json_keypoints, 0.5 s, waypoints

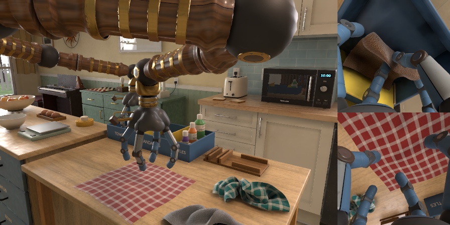R 477 -252 108, 0 0 -100, 96 28 0, 44, tips 0 -47 179, 85 0 179, 0 17 179, -69 0 179. L 841 187 73, 0 0 -100, -1 100 0, 5, tips 0 8 178, 83 0 179, 0 -17 180, -82 0 179. Base. Camera -69 -758 437, 77 60 -23, 62 -79 0
{"right": {"points": [477.0, -251.9, 228.3, 446.5, -260.7, 108.2, 508.4, -242.9, 108.4], "thumb": [0.0, -46.9, 179.0], "index": [84.7, -0.3, 178.9], "middle": [0.4, 17.1, 178.5], "ring": [-69.2, 0.1, 179.0]}, "left": {"points": [841.4, 186.3, 193.3, 841.0, 199.2, 73.3, 841.4, 173.8, 73.3], "thumb": [0.0, 8.4, 177.8], "index": [83.0, 0.0, 179.2], "middle": [-0.3, -16.6, 179.6], "ring": [-82.3, 0.0, 179.0]}, "base": [0.0, 0.0, 0.000]}

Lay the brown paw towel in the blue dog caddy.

{"right": {"points": [477.0, -251.1, 228.3, 446.2, -260.6, 108.3, 508.3, -242.4, 108.3], "thumb": [0.0, -47.0, 179.0], "index": [85.1, -0.3, 178.8], "middle": [0.3, 17.5, 178.7], "ring": [-70.2, 0.1, 178.9]}, "left": {"points": [842.7, 207.4, 173.3, 842.1, 217.7, 53.3, 842.7, 197.7, 53.3], "thumb": [0.0, -0.4, 172.4], "index": [82.6, 0.0, 179.3], "middle": [-0.4, -3.3, 172.8], "ring": [-81.9, 0.0, 179.0]}, "base": [0.1, 0.0, 0.000]}
